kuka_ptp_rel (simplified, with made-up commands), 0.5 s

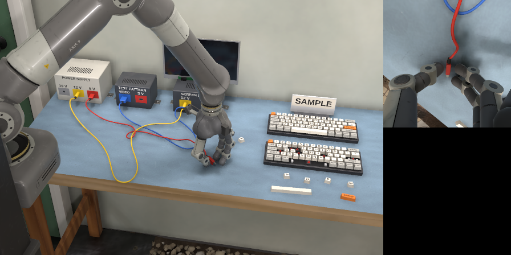R joints 47 49 -1 98 -9 38 -26, 447 -419 844, 1 0 -100, 84 -54 1, 20, tips 0 -19 176, 30 125 156, 0 25 178, -30 20 179. Torso joints 814. Camera -733 -652 1822, 79 20 -58, 24 -97 0

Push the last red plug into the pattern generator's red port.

PTP_REL {A1 -0.01, A2 0.08, A3 0.00, A4 -0.10, A5 -0.02, A6 0.06, A7 -0.01}
GRIP(21.2)
SET_thumb({thumb_x 0.0, thumb_y 6.3, thumb_z -1.0})
SET_ring({ring_x 0.0, ring_y 16.7, ring_z 1.0})
